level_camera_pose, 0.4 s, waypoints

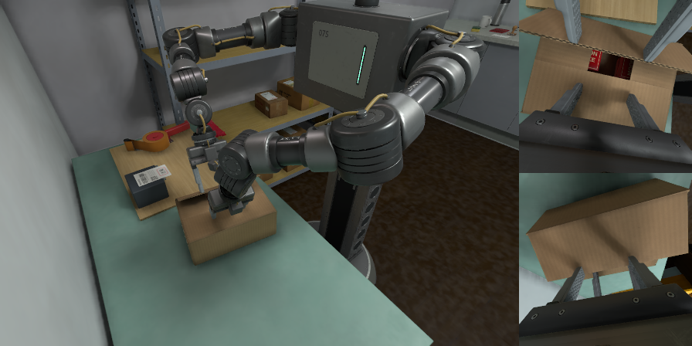R -136 529 621, 19 90 -39, 90 0 43, 80. L -99 575 561, -19 90 39, 90 0 43, 80. Base. Camera 695, -1 62 78, 100 2 0
R466632405519590461590500543080 L475644390481590539590500543080 B500500500

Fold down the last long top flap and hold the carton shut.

R464642409518591462591500542080 L475645390481590538590501543080
